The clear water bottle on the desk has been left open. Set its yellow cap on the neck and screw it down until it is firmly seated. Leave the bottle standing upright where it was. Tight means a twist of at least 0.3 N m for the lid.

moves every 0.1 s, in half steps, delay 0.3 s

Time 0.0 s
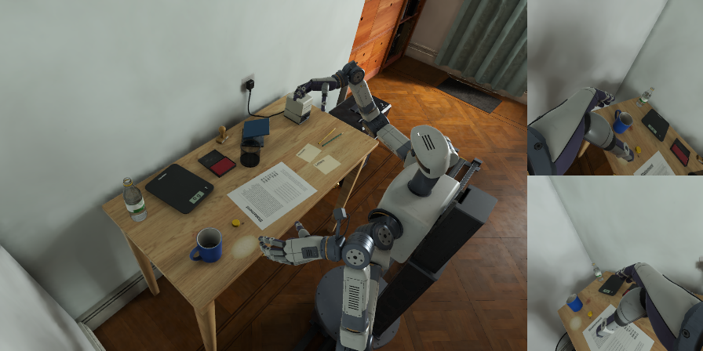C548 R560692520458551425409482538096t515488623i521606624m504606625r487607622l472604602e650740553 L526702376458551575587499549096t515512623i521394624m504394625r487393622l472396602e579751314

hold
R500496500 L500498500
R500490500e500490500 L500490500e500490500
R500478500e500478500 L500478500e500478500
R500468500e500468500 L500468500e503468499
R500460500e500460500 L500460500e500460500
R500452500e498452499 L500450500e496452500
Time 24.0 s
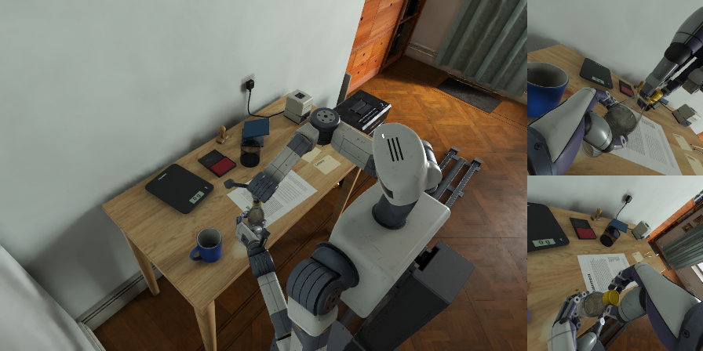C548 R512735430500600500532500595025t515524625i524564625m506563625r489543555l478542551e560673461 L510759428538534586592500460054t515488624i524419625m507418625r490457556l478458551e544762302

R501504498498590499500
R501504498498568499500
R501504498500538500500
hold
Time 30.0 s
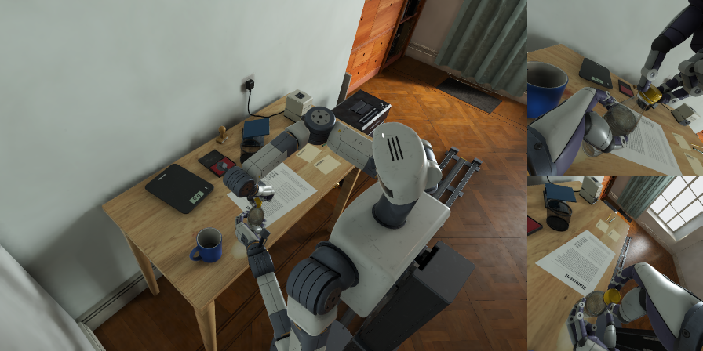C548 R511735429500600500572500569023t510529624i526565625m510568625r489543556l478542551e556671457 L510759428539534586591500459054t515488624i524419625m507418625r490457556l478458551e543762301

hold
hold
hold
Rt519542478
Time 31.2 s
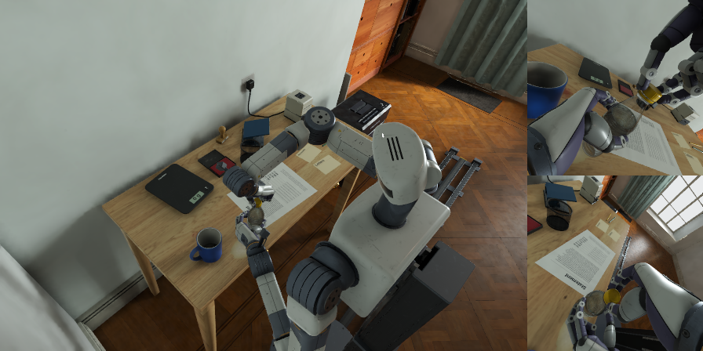C548 R511735429500600500572500570023t512529624i525565625m506568626r489543556l478542551e556670457 L510759428539534585591500458054t515488624i524419626m507418626r490457556l478458551e542762301

R501496498500484500500t501496500i500505500m499505500
R503482499503484499500t503483499i501517500m499516499r500498503l501498502
R503466499507484499500t503485500i499519500m500511500r501497504l500499503e500466491
R504458497511478496500t503490500i498510500m500506500r500498506l501498506e499450484
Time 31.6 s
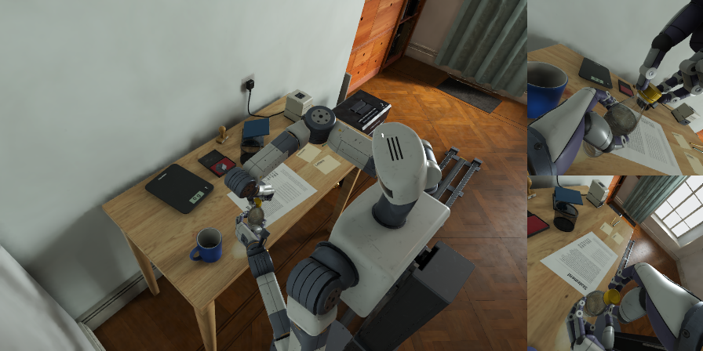C548 R511734429500600500565500576029t511525624i526568625m507570626r489543556l478542551e557669457 L510759428538534586591500459054t516488624i524419626m507418625r490457556l478458551e543762301

R505458494514472494500t502499501i498500500l500499504e498444477 L498496499
R512460493517470493500r500500503e502446479 L494474499t500479497
R520462492517468493500r500500502l500500502e505448480 L483452503500498500500
R530466493515468492500r500500502e510448485 L455448509502494501500
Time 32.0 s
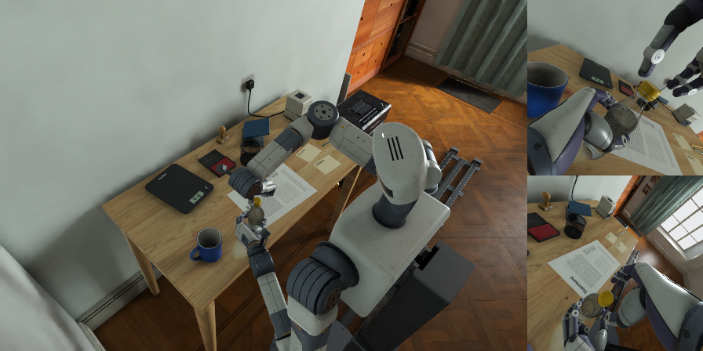C548 R512727429502600506552494585057t514511624i524584625m506582626r490540561l478540556e557660455 L510759428538534586591500460054t518488624i524419625m507419625r490457556l478458551e544762301

R538470490515470492500r500500502e513450486 L429462514500490500500
R544476488514472494500r500500502l501500501e514458489 L411480514500488500500
R546484487513476495500l501500501e512466493 L404490515500488500500
R544490488511482496500e510476494 L406494514500488500500
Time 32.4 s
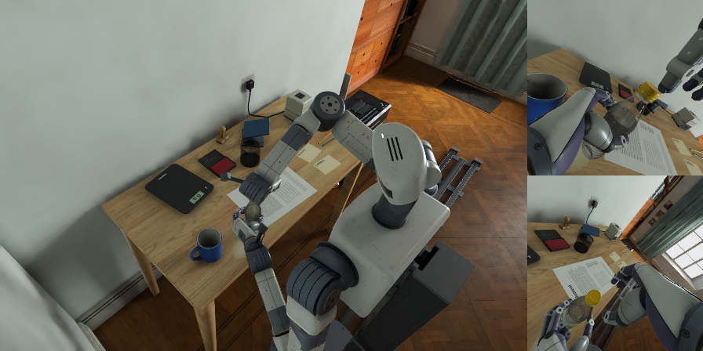C548 R517719428504598519530481593054t515512625i524581625m506581626r490540564l478539558e559649451 L503751429535534587593500462054t516488624i523419625m506418625r490457556l478458551e539764307

R536494491506486496500e507482495 L406494514500488500500
R522498495504492497500 L405498516500488500500
R507498499 L405498516500488500500
L406500514500486500500
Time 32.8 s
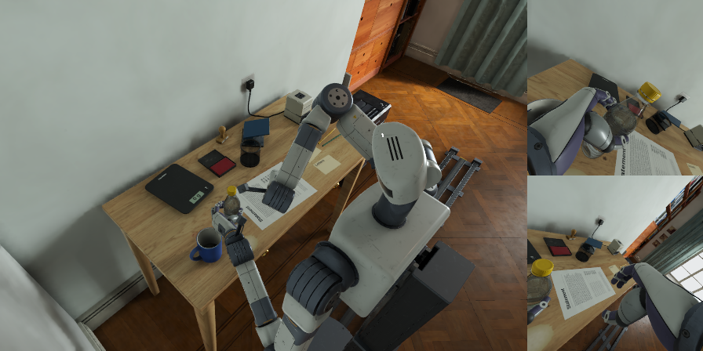C548 R526716426503596529514471595054t515512625i524581625m506581626r490540566l479539559e561643450 L483749433528534590596500470054t516488624i523419625m506418625r490457556l478458551e528764315

L406498514501486503500
L408498515499488502500
L408498515500488500500e457490541
L406498514500486500500e461488543
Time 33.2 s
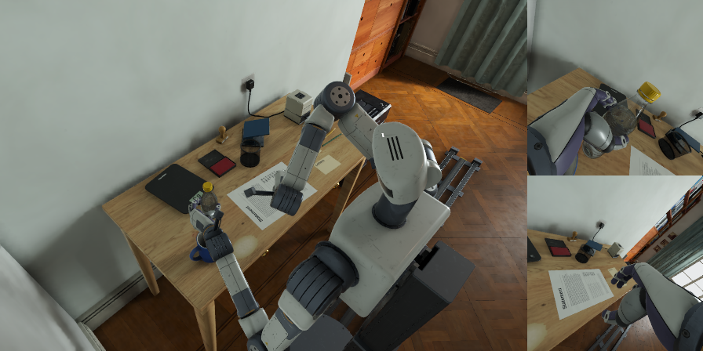C548 R528716425503595530512470595054t515512625i524581625m506581626r490540566l479539559e561642449 L462749436520534592598500479054t516488624i523419625m506418625r490457556l478458551e517763322

L408498515500488500500e459484542
L406498514500488500500
L404498513500486500500
L408500515500486500500
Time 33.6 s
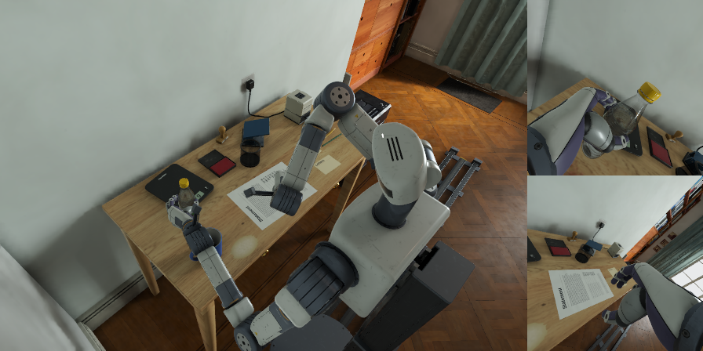C548 R528716425503595530512470595054t515512625i524581625m506581626r490540566l479539559e561642449 L441749440511534593599500488054t516488624i523419625m506418625r490457556l478458551e507760331

L408500515500488500500
L408502515499488502500
L408502515499486502500
L413510513500488500500
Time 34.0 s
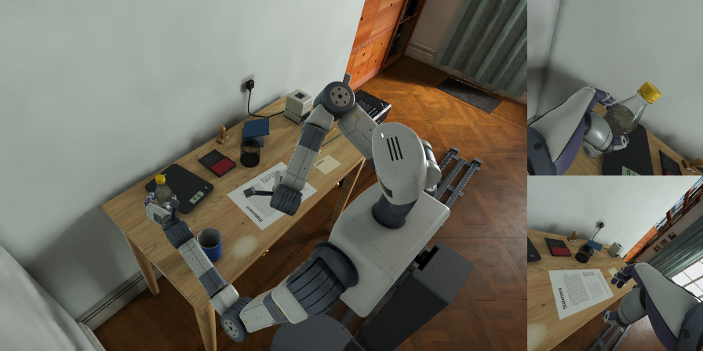C548 R528716425503595530512470595054t515512625i524581625m506581626r490540566l479539559e561642449 L420749443503534594600499497054t516488624i523419625m506418625r490457556l478458551e497754339

L422516513500490500500
L445528508500492500500
L468536506500494500500
L487536503t501479497
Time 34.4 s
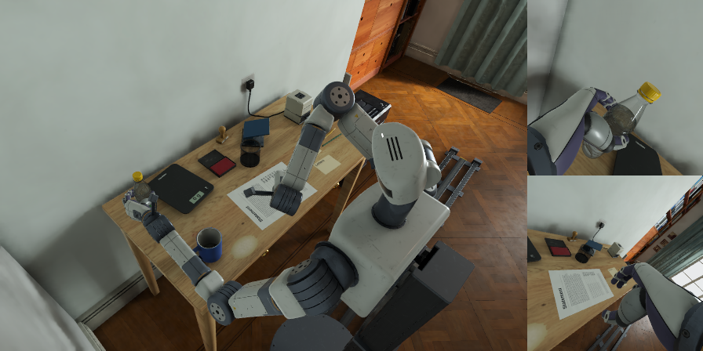C548 R528716425503595530512470595054t515512625i524581625m506581626r490540566l479539559e561642449 L401751446495534594600500505054t516488624i523419625m506418625r490457556l478458551e487745347

L497526501
L501514498
hold
hold
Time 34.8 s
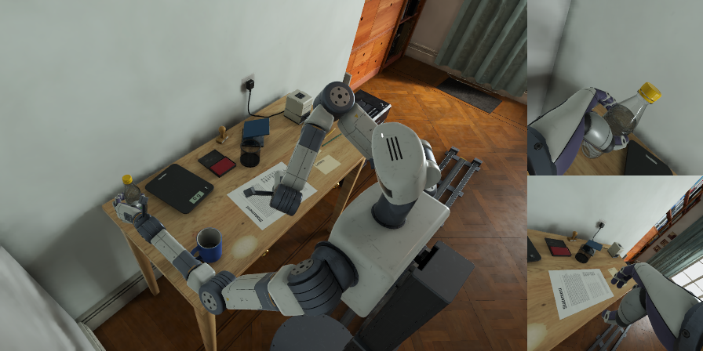C548 R528716425503595530512470595054t515512625i524581625m506581626r490540566l479539559e561642449 L394758447492534594600500508054t515488624i523419625m506418625r490457556l478458551e484742350

hold
hold
hold
Lt501489499i499506499m500505499
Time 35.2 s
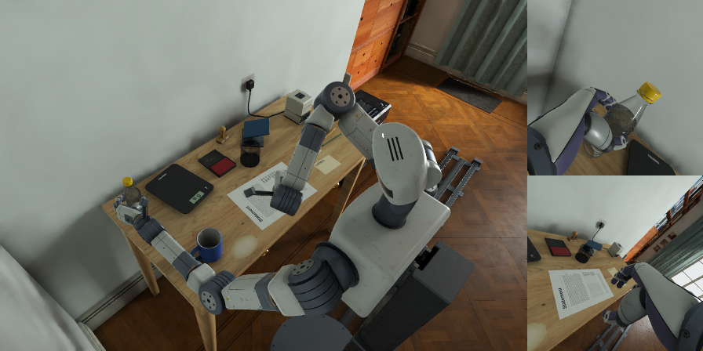C548 R528716425503595530512470595054t515512625i524581625m506581626r490540566l479539559e561642449 L394759447492534594600500508054t515488624i523419625m506418625r490457556l478458551e484742350

Lt499500500i499500500m500501500
Lt500502500i500498500m500498500
Lt500503500i500496500m500496500
Lt500509500i500490500m500490500r500501502l500501501
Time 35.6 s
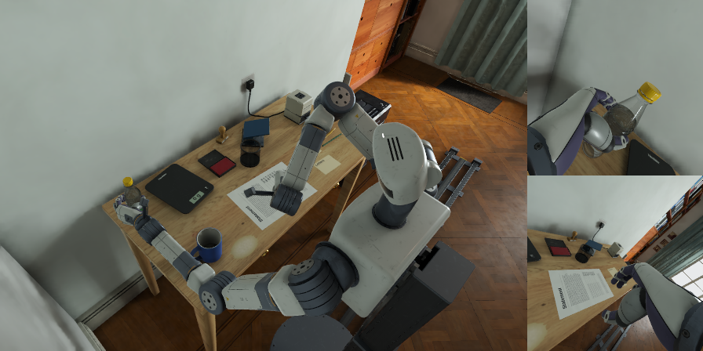C548 R528716425503595530512470595054t515512625i524581625m506581626r490540566l479539559e561642449 L394759447492534594600500508055t515489624i523419625m507418625r490457556l478458551e484742350

Lt500520499i500478499m500478500r500503503l500501504
Lt500521498i500482500m500480500r500501505l500501503
Lt500512498r500501503l501501505
Li500497499r500500502l500500503
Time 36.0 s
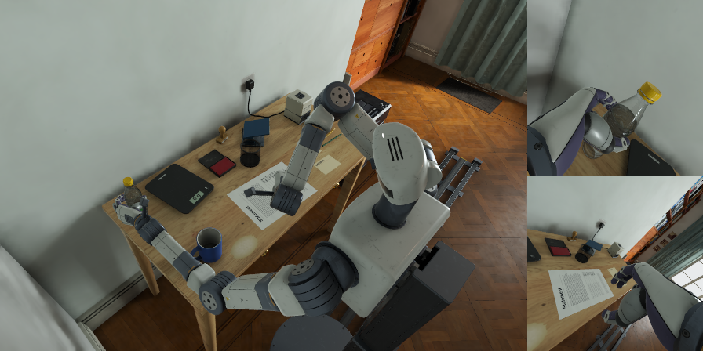C548 R528716425503595530512470595054t515512625i524581625m506581626r490540566l479539559e561642449 L394759447492534594600500508071t515496625i523411626m507410625r490458557l478459552e484742350

Lr500499504l500500503
Lr500499504l500500502
Lr500500502
Lr500501501
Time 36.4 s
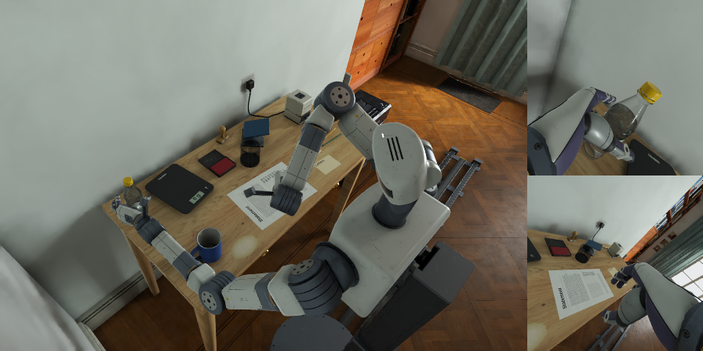C548 R528716425503595530512470595054t515512625i524581625m506581626r490540566l479539559e561642449 L394759447492534594600500508096t515513623i523397625m507393625r490459561l478460557e484742350

Lr500501501l501500501
L502494487
L502484463r500501501l501501501
L503476444e513524455
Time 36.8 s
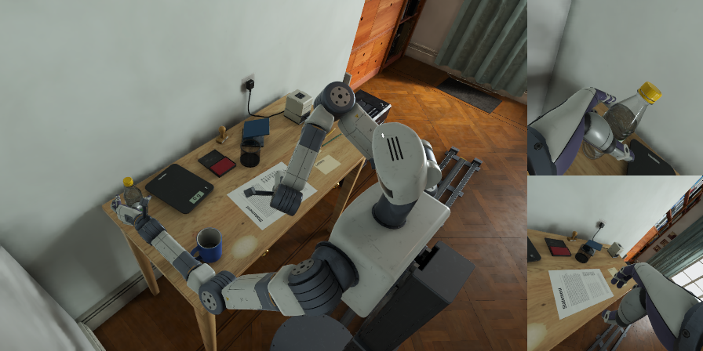C548 R528716425503595530512470595054t515512625i524581625m506581626r490540566l479539559e561642449 L394759447492534594600500508096t515513623i523397625m507393625r490459565l478460559e484742350

L505470436r500500501e512522448
L507466436
L506462438
L504464446
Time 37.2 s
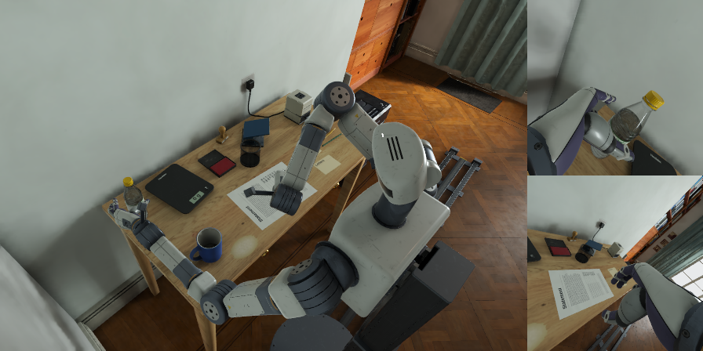C548 R528715425503595530512470595054t515512625i524581625m506581626r490540566l479539559e561642449 L395755437492534594600500509096t515513623i523396625m507393625r490460566l479461560e486746341

L502468459
L502478472
L503490488
L501498498
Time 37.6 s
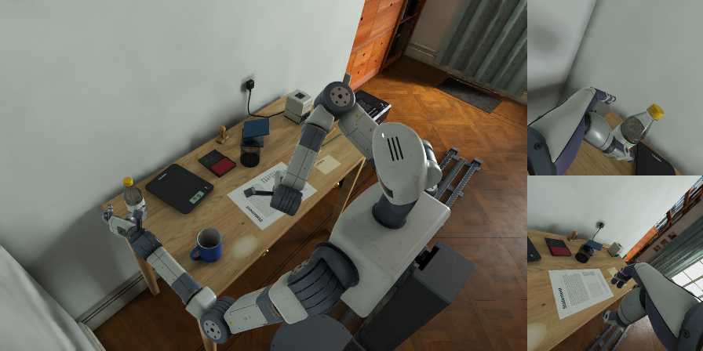C548 R528716425503595530512470595054t515512625i524581625m506581626r490540566l479539559e561642449 L396747425492534594600500509096t515513623i523396625m507393625r490460566l479461560e487748331

hold
hold
hold
hold
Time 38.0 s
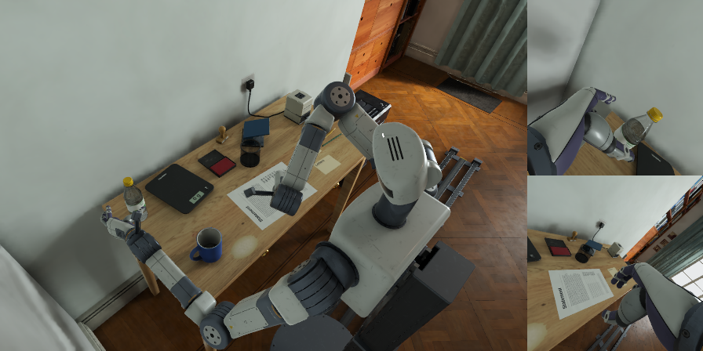C548 R528716425503595530512470595054t515512625i524581625m506581626r490540566l479539559e561642449 L396746424492534594600500508096t515513623i523396625m507393625r490460566l479461560e487748329

hold
hold
hold
hold
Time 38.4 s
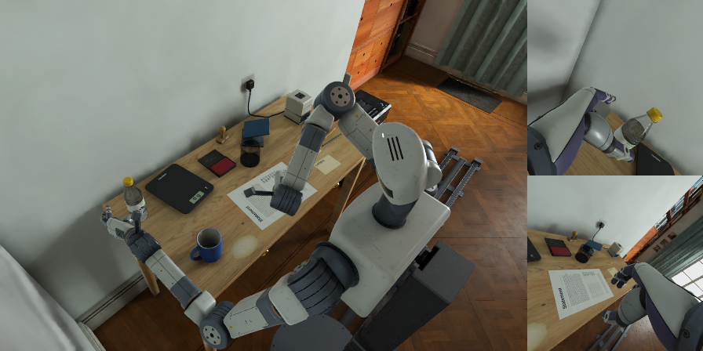C548 R528716425503595530512470595054t515512625i524581625m506581626r490540566l479539559e561642449 L396746424492534594600500508096t515513623i523396625m507393625r490460566l479461560e487748329

hold
hold
hold
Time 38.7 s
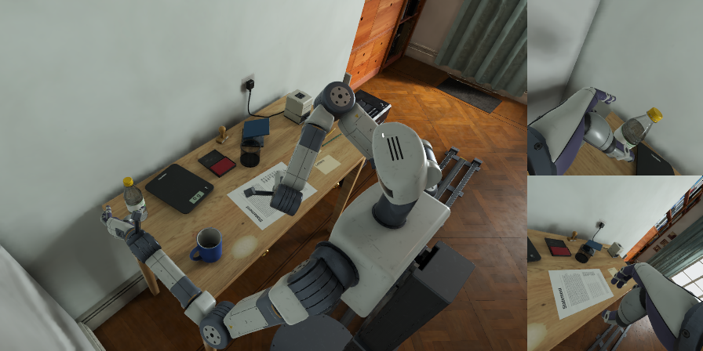C548 R528716425503595530512470595054t515512625i524581625m506581626r490540566l479539559e561642449 L396746424492534594600500508096t515513623i523396625m507393625r490460566l479461560e487748329

hold
hold
hold
hold
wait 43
done
